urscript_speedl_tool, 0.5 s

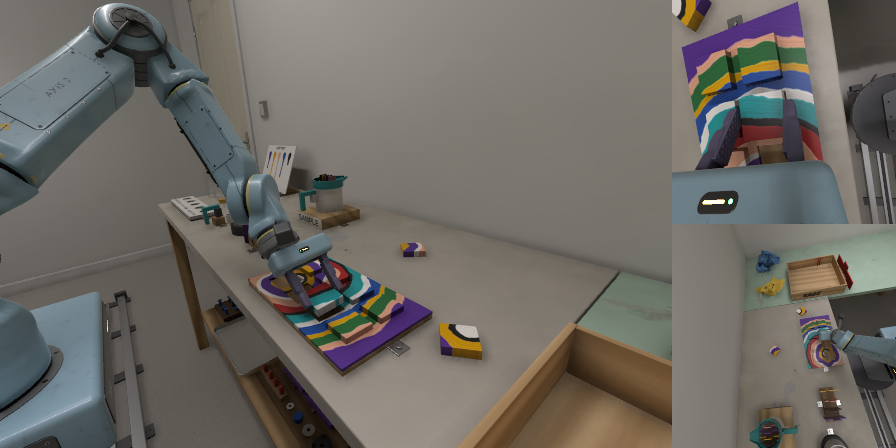R -61 259 415, 45 73 -50, -80 9 -59, 49. Camera 302, -2 32 95, 100 6 0

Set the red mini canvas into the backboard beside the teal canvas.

speedl(in_tool([-0.012, 0.000, 0.016, 0.00, 0.00, 0.00]), a=5)
rq_move(102)
